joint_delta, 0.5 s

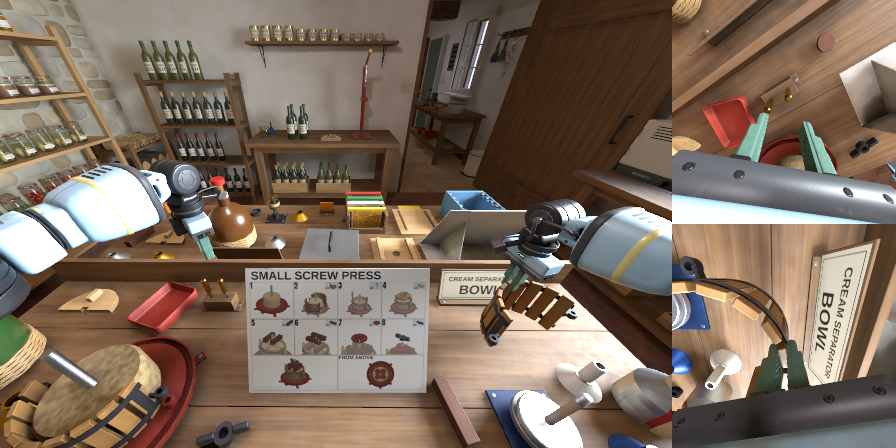R joints 102 55 -88 71 -94 84 -88, 564 -457 176, 1 -2 -100, 97 24 1, 9. L joints 110 37 -90 59 89 -91 -23, 623 348 239, 0 1 -100, -71 -71 -1, 40. Torso joints 461. Base. Camera 168 0 636, 83 0 -57, 0 -100 0

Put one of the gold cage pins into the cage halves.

R594487538599529630645492 L443496477494495576495500 B500500500
